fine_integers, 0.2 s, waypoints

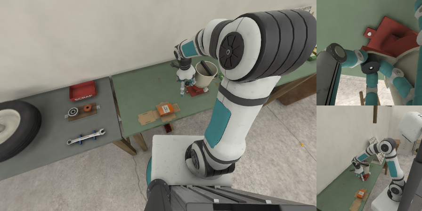R 518 9 963, 2 -28 -96, -10 -95 28, 22, tips 0 -17 145, 89 -29 145, 14 14 146, -7 18 145, -89 -29 145. Base. Camera 7 189 1581, 48 1 -88, 2 -100 0
51751,909,96307,28536,-1439,522,2188,0,-1738,14530,8879,-2921,14545,1440,1403,14644,-737,1788,14547,-8908,-2899,14471,0,0,0

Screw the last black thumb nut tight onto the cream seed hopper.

51864,797,96326,28448,-1325,657,741,100,-438,13830,8864,-2929,14553,340,403,13944,-337,588,13947,-8921,-2891,14463,4,20,4
